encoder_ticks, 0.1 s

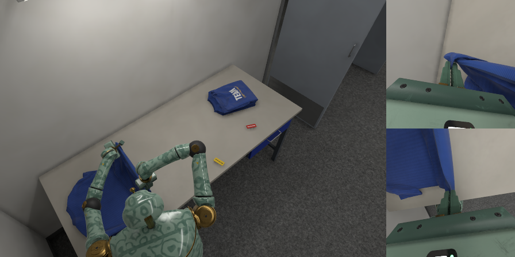R joints 130 19 -109 115 132 -78 92, 404 -24 995, 4 8 -100, 31 -95 -7, 2. L joints 79 11 -49 63 49 -77 -20, 773 102 989, 76 -11 -64, -65 -21 -73, 4. Torso joints 266. Base. Camera -322 -60 2342, 60 -21 -77, -36 -93 -3
3525,2263,803,3355,3554,1156,3098,2,2943,2169,1485,2766,2610,1173,1824,4,266,0,0,2048

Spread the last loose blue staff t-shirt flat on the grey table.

3525,2262,803,3354,3555,1156,3098,0,2944,2169,1485,2764,2610,1175,1822,0,266,18,-53,2047
